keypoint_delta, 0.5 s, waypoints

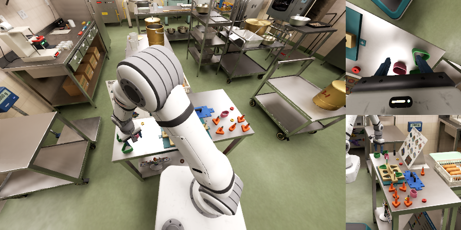R -229 647 323, 0 100 0, -75 1 -66, 71. Camera 735, 0 78 62, 100 0 0

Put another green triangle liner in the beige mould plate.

R436521475488501509511500486
